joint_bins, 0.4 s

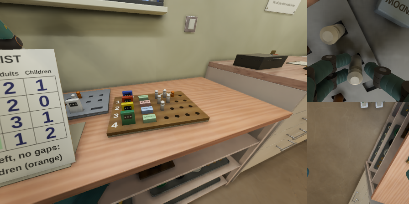R joints 127 72 -64 102 132 -116 -18, 318 -192 1294, 0 0 -100, 0 100 0, 126, tips 0 -75 146, 12 74 147, -12 74 147. L joints 37 111 -107 69 -16 42 -39, 86 769 827, 0 0 -100, 83 56 0, 17, tips 0 17 146, 12 -17 147, -12 -17 147. Torso joints 481. Base. Head 46 30. Camera 171 65 1060, 60 62 -51, 72 -70 0

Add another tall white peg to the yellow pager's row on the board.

128 128 128 128 128 128 128 255 128 128 128 128 128 128 128 128 128 128 128 128 128 128 128 128 0 128 123 126 128 132 127 128 131 127 128 128 128 128 128 128
